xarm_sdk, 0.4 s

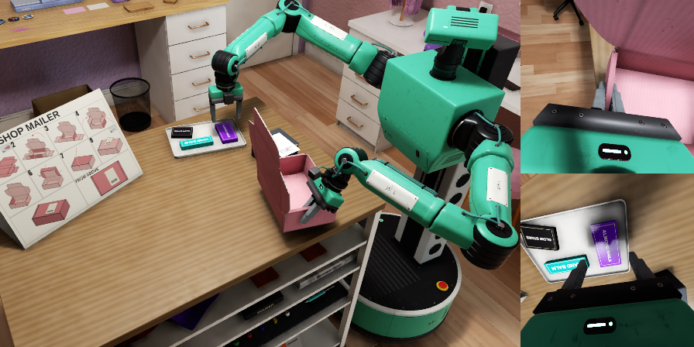R 637 -372 946, 0 0 -100, -99 12 0, 80. L 636 176 946, 56 -7 -83, -14 -99 -1, 8. Base. Camera 1169 932 1864, -35 -68 -64, -90 44 3
right.set_servo_cartesian([637.0, -372.4, 945.5, -179.9, -0.1, -97.0])
right.set_gripper_position(618)
left.set_servo_cartesian([635.7, 176.2, 946.5, -179.4, -34.1, -8.3])
left.set_gripper_position(65)
base.move(0.0, 0.0, 0.0)

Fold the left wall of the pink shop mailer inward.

right.set_servo_cartesian([637.0, -372.3, 945.7, -179.9, -0.1, -97.0])
left.set_servo_cartesian([637.4, 172.9, 918.8, -179.8, -34.1, -8.0])
left.set_gripper_position(44)
